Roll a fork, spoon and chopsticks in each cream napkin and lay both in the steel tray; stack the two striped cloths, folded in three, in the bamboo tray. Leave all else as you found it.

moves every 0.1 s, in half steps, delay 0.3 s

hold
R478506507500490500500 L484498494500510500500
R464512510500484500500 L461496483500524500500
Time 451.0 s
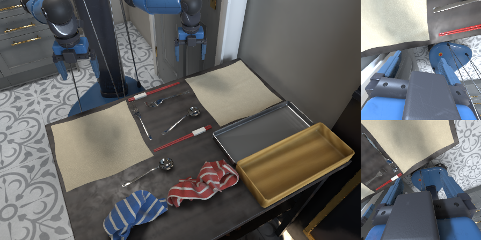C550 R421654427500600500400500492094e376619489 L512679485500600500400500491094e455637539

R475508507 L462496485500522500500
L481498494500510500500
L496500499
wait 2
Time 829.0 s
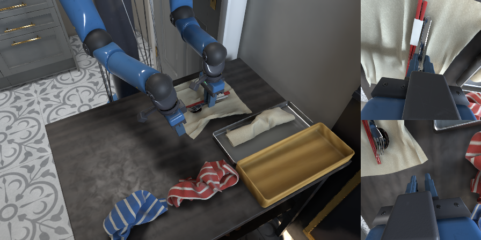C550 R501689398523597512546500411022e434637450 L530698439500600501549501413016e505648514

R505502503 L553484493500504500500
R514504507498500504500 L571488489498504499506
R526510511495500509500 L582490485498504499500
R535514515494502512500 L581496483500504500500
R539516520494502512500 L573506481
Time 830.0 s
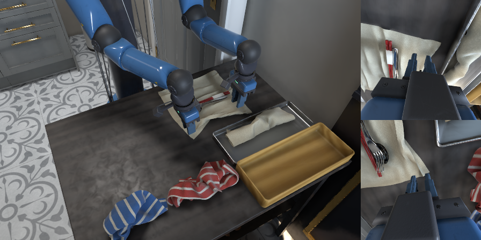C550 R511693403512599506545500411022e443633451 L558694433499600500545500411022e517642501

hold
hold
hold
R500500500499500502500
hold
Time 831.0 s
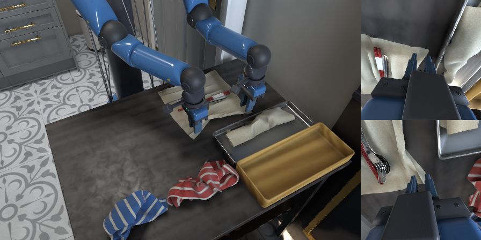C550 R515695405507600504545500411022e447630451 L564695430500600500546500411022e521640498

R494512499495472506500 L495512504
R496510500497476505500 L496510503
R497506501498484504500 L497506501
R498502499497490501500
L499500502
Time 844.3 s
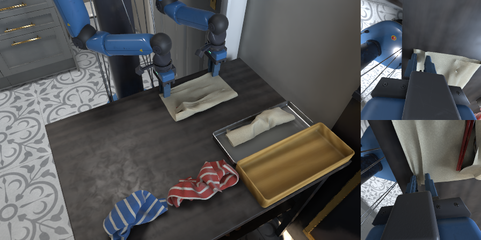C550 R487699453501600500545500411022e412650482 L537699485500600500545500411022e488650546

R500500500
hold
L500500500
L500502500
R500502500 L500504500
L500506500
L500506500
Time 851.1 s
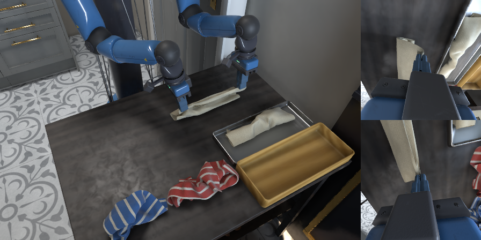C550 R505683416520598498543489410002e431643464 L559681442505599491545490412002e514646510

R504534488505500503500 L507538486505500503500
R502530492504500502500 L505538491505500503500
R499528497504500502500 L503534495504500502500
R501524498504500502500 L502528496502500501500
R500516500 L500518500
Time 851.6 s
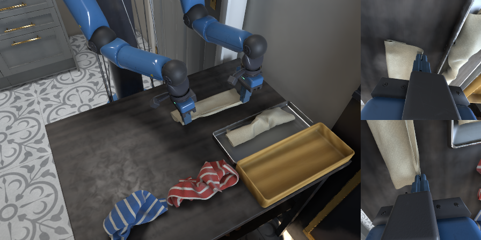C550 R508693410517598505545497411002e436639458 L563692435502600498546497411002e518643503

R500508500 L500510500
hold
hold
hold
hold
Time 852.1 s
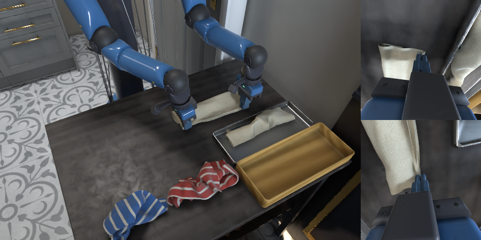C550 R508699410516599507545500411002e437638456 L563699434500600500546500411002e519642501

hold
R500502500500498500512 L500504500502500501512
R500506500 L501506498
R500504500502498501500 L501504498
hold
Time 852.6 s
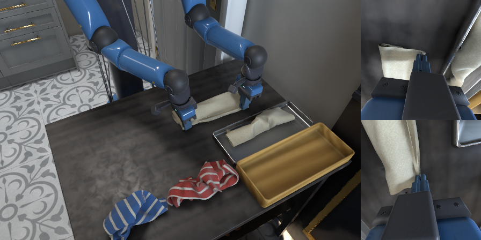C550 R508699410516599507545500411002e437638456 L563699434500600500546500411002e519642501

hold
R500500500
R504500493 L504498493
R507498486 L508500484
R509498482 L510500480
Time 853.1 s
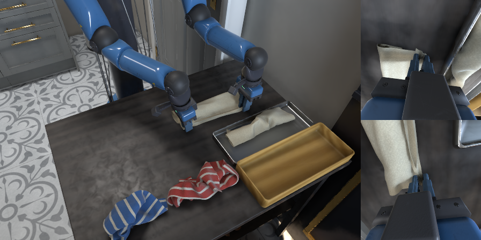C550 R508699410515599508546501411014e438638456 L563700434500600501546501411014e519641501

R510500480 L509500482
R509500482 L509500482
R509496482 L506498483
R505478487 L507478486
R503462490 L505462491
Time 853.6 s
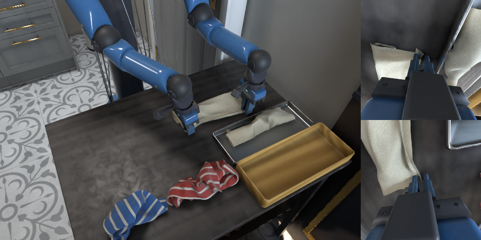C550 R510699406515599508546501411014e440635453 L566700430500600501546501411014e522639497

R501472494 L502470496
hold
R499498502
hold
hold
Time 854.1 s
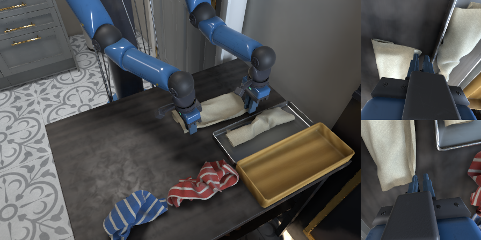C550 R511694403515598508546500411014e442633450 L567695427500600500546500411014e523637494

hold
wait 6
R476484494504500488500 L483492507500502500518
R454472490509502478500 L463484515500502500536
R443468489513502475500 L452480518
R445468490512500477500 L448482518500500500540
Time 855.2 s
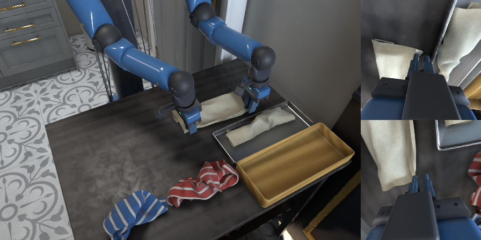C550 R511694403516598509546500411014e442633450 L566695428500600500546500411014e523637494

R448474492510500480500 L442492517500500500540
R454482494508500484500 L437498517500500500536
R455486495507500486500 L433502517
R458486494507500486500 L429502516499500502516
R460488495506500488500 L432502515
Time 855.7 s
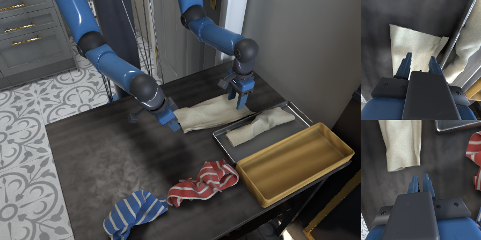C550 R496686400536591518545500411014e428640452 L552691432500600500545500411053e516643501

R464490495505500489500 L442502513
R475492496 L460502509
R487496498504500497500 L479502505
L492500503
R500500500
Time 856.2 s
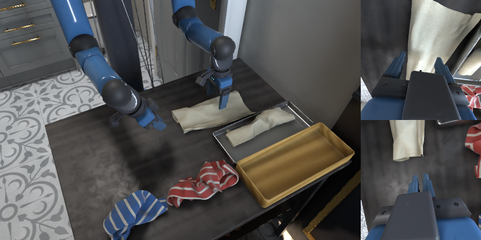C550 R485682399547585523545499411014e420643454 L535691436500600500545500411076e507647509

L500500500
hold
R504500505500500500524 L504500502
R522504523499500502500 L517500511
R544508541497500505540 L532502521
R554508548496500507540 L539504524
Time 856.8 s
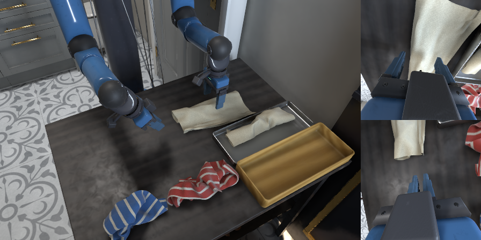C550 R485682398548585524545500411014e419643454 L533692436500600500545500411076e506647510

R555508550497498505540 L541504525501498498500
R555510550497498505540 L537504524
R557512551497500505529 L530504520
R560516553497500505500 L520506513
R564520555497500505500 L512506508
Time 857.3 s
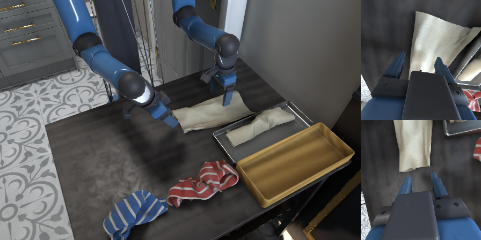C550 R496684409544587523546500411057e422644458 L541692442500600500546500411076e508648513

R562522554497500505500 L504508505
R556522549496500503500 L501510503
R539522533497500501500 L499512502
R522522518499500502500 L500512500
R510522507 L498512499
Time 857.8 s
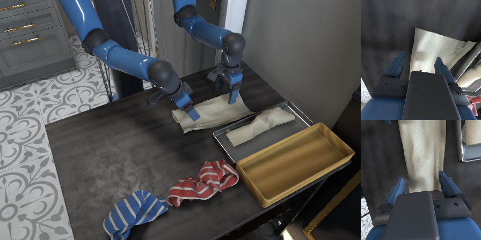C550 R512689423539590520546500411086e429644463 L546694445500600500546500411076e508648514

R503520504 L500514500
R502518501 L499514502
R502518501 L500512500
R500512500 L500508500
R500506500 L500504500
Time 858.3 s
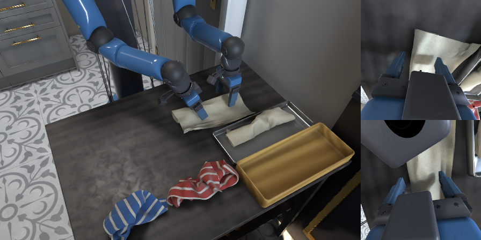C550 R519696428537591519546500411086e432643464 L546698445500600500546500411076e508648515

hold
hold
hold
L500500500
R500500500
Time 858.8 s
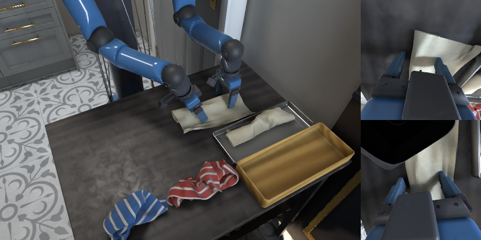C550 R519699428537591519546500411086e432643464 L546700445500600500546500411076e508648515

L500502500
L500504500
R500502500500500500497 L500502500500500500497
hold
R500500500500500500497 L500500500500500500497
R500498500500500500497 L500500500500500500497
R502500501
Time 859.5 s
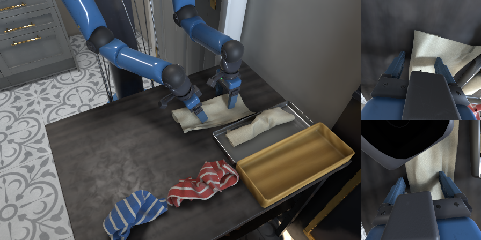C550 R519699428537591519546500411086e432643464 L546701445500600500546500411074e508648515

L500502500
R499500502500500500497 L500502500500500500497
R499500502500500500497 L499502502500500500497
R500500500500500500497 L499502502502500501496
hold
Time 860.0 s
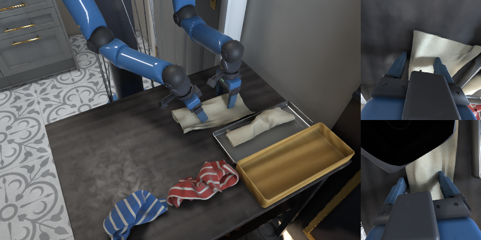C550 R519699429537591519546500411080e432643464 L546701445500600500546500411067e508648515

R500500500500500500497 L499504502500500500497
hold
R500500500500500500497 L499502502502500501497
hold
R500500500500500500497 L500504500502500501497
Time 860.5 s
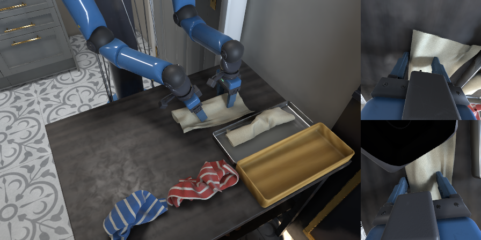C550 R519699429537591519546500411074e432643464 L546701445501600500546499411060e508648515

hold
L499504502500500500497
L499502502
L499502502502500501497
L499504502
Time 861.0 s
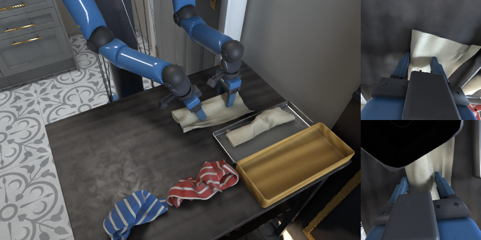C550 R519699429537591519546500411068e432643464 L546701445500600500546500411051e508648515

R502502501500500500497
hold
R500500500500500500497 L500504500502500501497
R500500500500500500497
R500500500500500500497 L499504502502500501497
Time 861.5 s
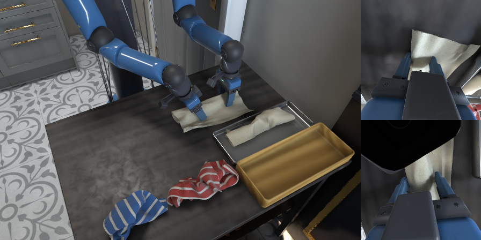C550 R519699429537591519546500411068e432643464 L546701445501600500546500411048e508648515

R500500500500500500497
R500500500500500500497 L499502502
hold
L499504502
R500502500
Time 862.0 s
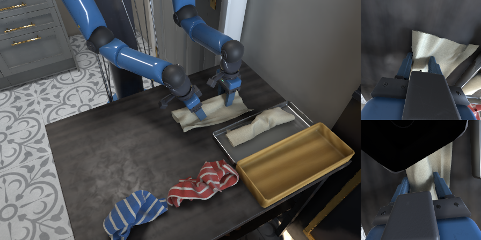C550 R519699429538591519546499411059e432643464 L546701445500600500546500411042e508648515

R500502500500500500497 L499504502500500500497
R500500500502500501497
R500500500502500501497
L499502502502500501497
hold
R500502500 L500504500
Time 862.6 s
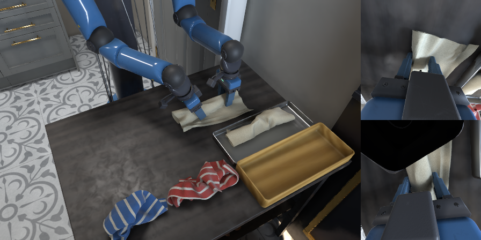C550 R519699429538591519546500411056e432643464 L546701445501600500546499411040e508648515

R500502500500500500497 L500504500502500501497
L499504502500500500497
R500500500 L499504502500500500497
hold
L499502502502500501497
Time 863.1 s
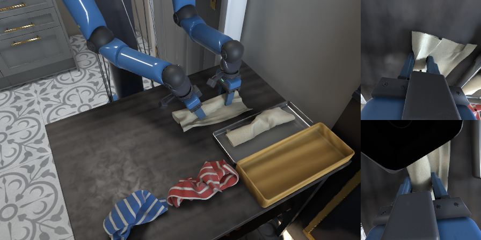C550 R519699429538591519546500411051e432643464 L546701445500600500546500411035e508648515

hold
R500502500500500500497 L500504500502500501497
R500500500500500500497
L499504502500500500497
hold
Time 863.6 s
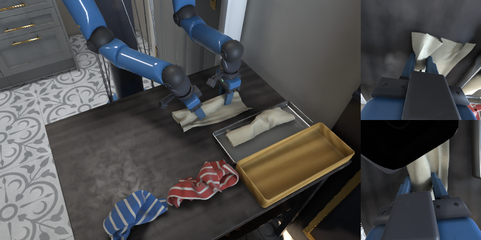C550 R519699429538591519546500411051e432643464 L546701445500600500546500411029e508648515

R502502501500500500497
R500502500500500500497
R500500500
R500502500500500500497
R500502500500500500497 L500502500502500501497
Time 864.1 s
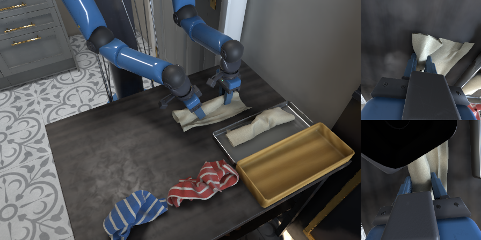C550 R519699429538591519546500411049e432643464 L546701445501600500546499411024e508648515

R500502500500500500497 L500504500
R500502500500500500497
R501502498500500500497 L500504500500500500497
L502504501500500500497
R498500499497500501497
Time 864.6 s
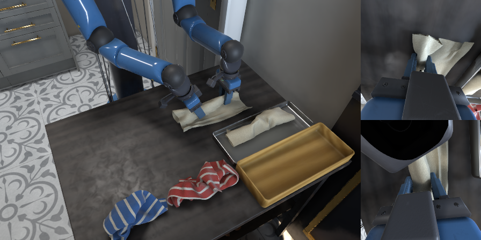C550 R519699429538591519545500411045e432643464 L546701445500600500546500411024e508648515

L500502500502500501497
R502502496498498499500 L500504500
R504502497500498500497 L501504498500500500497
hold
L500504500500498500497
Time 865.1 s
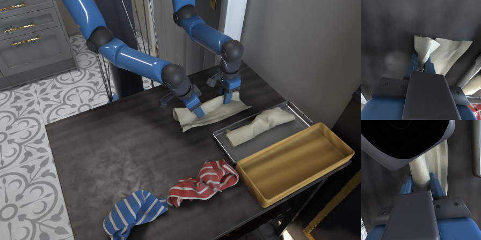C550 R519699429537591519545500411042e432643464 L546701445500600500545500411019e508648515

hold
L500504500500500500497
L501504498500500500497
L501504498500500500497
R501502498 L501504498500500500497
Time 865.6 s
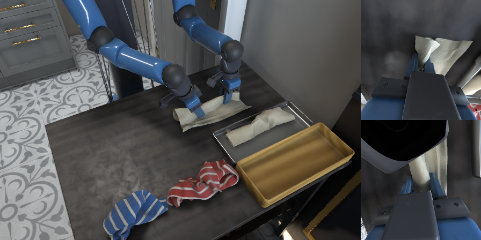C550 R519699429537591520546501411042e432643464 L546701445500600500545500411018e508648515

L501504498500498500497
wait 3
R501500498498500499506 L501502498500500500506
hold
R501496498 L501498498
R501492498 L501494498
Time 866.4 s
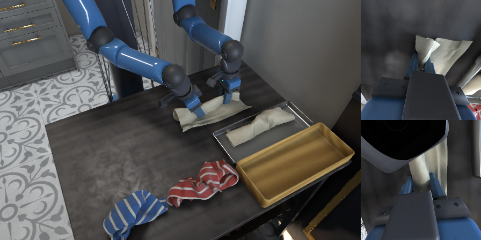C550 R519699429537591520546501411043e432643464 L546701445500600500545500411018e508648515

R501488498 L501490498
R500486500 L503488499500500500506
R500486500 L501486498
R501488498 L501486498500498500506
R502488496496498498506 L501488498
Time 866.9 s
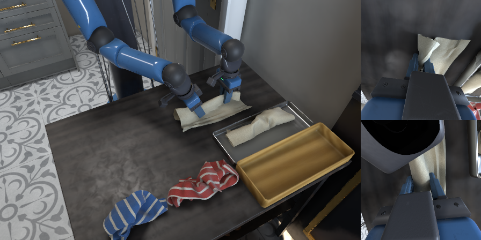C550 R519697428537591520545501411043e432643464 L546699445500600500545500411016e508648515

R501490498 L501490498500500500506
R499494502500500500496 L501492498500500500500
R499496502 L500496500500500500506
L500498500
hold
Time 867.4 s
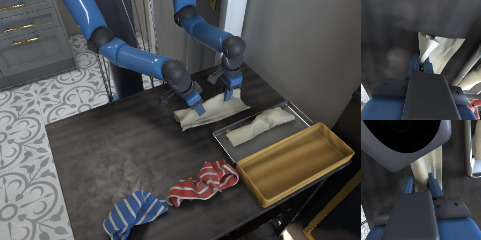C550 R519694428537591519546499411038e432643463 L546696444500600501545501411013e509648514

R500500500500500500496
hold
R499500502500500500496
hold
R499500502500500500496
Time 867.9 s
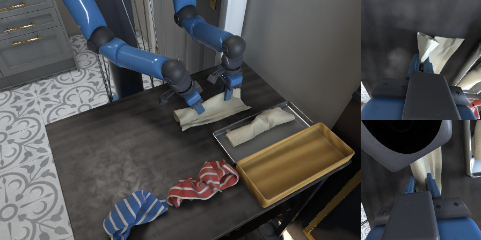C550 R519694428537591519546500411031e432642463 L546696444500600501545501411013e509648513

hold
R499500502500500500496
hold
R499500502502500501496
hold
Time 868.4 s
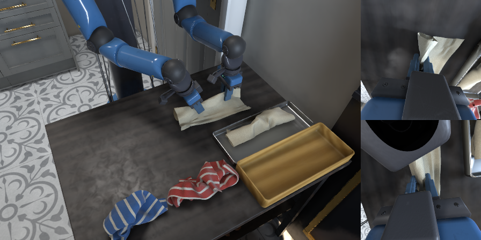C550 R519694428538591518546499411020e432643464 L546696444500600501544501410013e509648513

R501500503500500500496
hold
R499500502500500500496
hold
R499502502500500500497 L501498498498496499506
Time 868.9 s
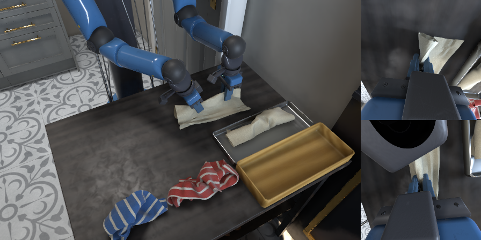C550 R519694428537591518545499411014e432643464 L546696444500600501544501410013e509648513

hold
R499504502502498501497
hold
R499508502 L501502498
R498510504500500500497 L501506498
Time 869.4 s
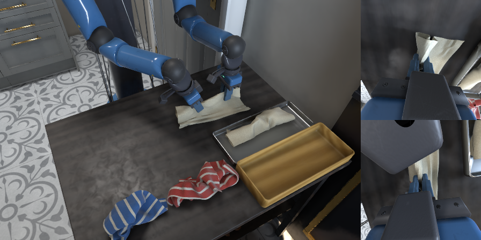C550 R519693428538591518545499411010e432643464 L546696445500600501544501410014e509648514

R498510504 L500510500500498500506
R498510504 L500510500
R498512504 L500510500
R498514504 L500510500
R498514504 L500510500
